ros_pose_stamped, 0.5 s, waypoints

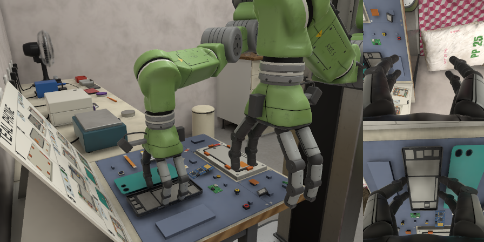R 582 83 27, 0 0 -100, 1 -100 0, 65, tips 18 -40 147, 18 40 147, -18 40 147, -18 -40 147. L 492 294 135, 5 0 -100, 2 100 0, 104, tips 18 61 147, 18 -59 148, -18 -59 148, -18 59 148. Base. Camera 788 562 359, -45 -84 -32, -88 48 -4
right_pose: {position: {x: 0.5819, y: 0.0827, z: 0.0272}, orientation: {x: 1.000, y: 0.006, z: 0.001, w: 0.001}}
right_gripper: {position: 0.0646}
right_thumb: {thumb_x: 0.0184, thumb_y: -0.0402, thumb_z: 0.1468}
right_index: {index_x: 0.0184, index_y: 0.0404, index_z: 0.1469}
right_middle: {middle_x: -0.0184, middle_y: 0.0405, middle_z: 0.1469}
right_ring: {ring_x: -0.0184, ring_y: -0.0402, ring_z: 0.1468}
left_pose: {position: {x: 0.4917, y: 0.2937, z: 0.1346}, orientation: {x: 0.010, y: 1.000, z: 0.000, w: 0.027}}
left_gripper: {position: 0.1045}
left_thumb: {thumb_x: 0.0184, thumb_y: 0.0612, thumb_z: 0.1470}
left_index: {index_x: 0.0184, index_y: -0.0592, index_z: 0.1476}
left_middle: {middle_x: -0.0184, middle_y: -0.0593, middle_z: 0.1475}
left_ring: {ring_x: -0.0184, ring_y: 0.0593, ring_z: 0.1477}
base: {forward: 0.0000, left: 0.0000, turn_left: 0.000}

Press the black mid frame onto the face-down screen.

right_pose: {position: {x: 0.5814, y: 0.0825, z: 0.0248}, orientation: {x: 1.000, y: 0.008, z: 0.000, w: -0.001}}
right_gripper: {position: 0.0413}
right_thumb: {thumb_x: 0.0184, thumb_y: -0.0307, thumb_z: 0.1469}
right_index: {index_x: 0.0184, index_y: 0.0341, index_z: 0.1470}
right_middle: {middle_x: -0.0184, middle_y: 0.0344, middle_z: 0.1470}
right_ring: {ring_x: -0.0184, ring_y: -0.0334, ring_z: 0.1469}
left_pose: {position: {x: 0.4915, y: 0.2944, z: 0.1341}, orientation: {x: 0.010, y: 1.000, z: 0.000, w: 0.027}}
left_gripper: {position: 0.1037}
left_thumb: {thumb_x: 0.0184, thumb_y: 0.0600, thumb_z: 0.1467}
left_index: {index_x: 0.0184, index_y: -0.0596, index_z: 0.1468}
left_middle: {middle_x: -0.0184, middle_y: -0.0597, middle_z: 0.1467}
left_ring: {ring_x: -0.0184, ring_y: 0.0596, ring_z: 0.1468}
base: {forward: -0.0001, left: -0.0005, turn_left: 0.000}
